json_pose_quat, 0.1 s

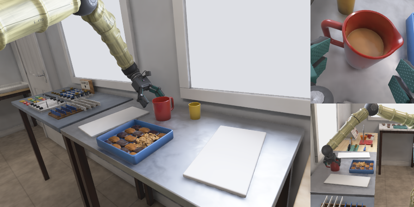R 859 -29 85, -2 -70 -71, -100 3 0, 104. Base. Camera 193 -710 391, 67 68 -32, 68 -73 -12
{"arm": {"position": [0.859, -0.029, 0.085], "rotation": [0.270, 0.644, -0.665, 0.265], "gripper": 0.104}, "base": [0.000, 0.000, 0.000]}

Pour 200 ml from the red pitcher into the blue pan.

{"arm": {"position": [0.858, -0.053, 0.062], "rotation": [0.272, 0.638, -0.670, 0.263]}}
